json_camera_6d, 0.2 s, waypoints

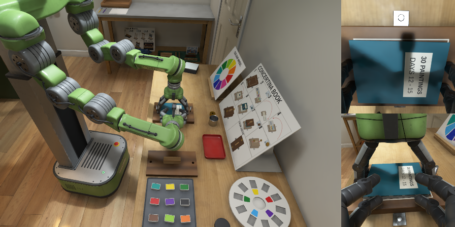R 15 2 993, 5 -36 93, 100 6 -3, 50, tips 18 -33 147, 18 33 146, -18 33 146, -18 -33 146. L 11 -19 1061, -3 73 68, 100 5 -1, 126, tips 18 73 146, 18 -72 146, -18 -71 146, -18 73 146. Base. Camera 1539, 3 -73 -68
{"right": {"position": [0.015, 0.002, 0.993], "rotation": [0.046, -0.933, -0.357, 0.998, 0.059, -0.027], "gripper": 0.050, "thumb": [0.018, -0.033, 0.147], "index": [0.018, 0.033, 0.146], "middle": [-0.018, 0.033, 0.146], "ring": [-0.018, -0.033, 0.146]}, "left": {"position": [0.011, -0.019, 1.061], "rotation": [0.036, -0.681, 0.731, 0.999, 0.046, -0.007], "gripper": 0.126, "thumb": [0.018, 0.073, 0.146], "index": [0.018, -0.072, 0.146], "middle": [-0.018, -0.071, 0.146], "ring": [-0.018, 0.073, 0.146]}, "base": [0.000, 0.000, 0.000]}

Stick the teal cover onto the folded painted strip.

{"right": {"position": [0.015, 0.002, 0.993], "rotation": [0.046, -0.933, -0.356, 0.998, 0.059, -0.027], "gripper": 0.050, "thumb": [0.018, -0.033, 0.147], "index": [0.018, 0.033, 0.146], "middle": [-0.018, 0.033, 0.146], "ring": [-0.018, -0.032, 0.146]}, "left": {"position": [0.011, -0.018, 1.062], "rotation": [0.036, -0.680, 0.732, 0.999, 0.045, -0.007], "gripper": 0.126, "thumb": [0.018, 0.075, 0.146], "index": [0.018, -0.073, 0.148], "middle": [-0.018, -0.073, 0.147], "ring": [-0.018, 0.075, 0.146]}, "base": [0.000, 0.000, 0.000]}
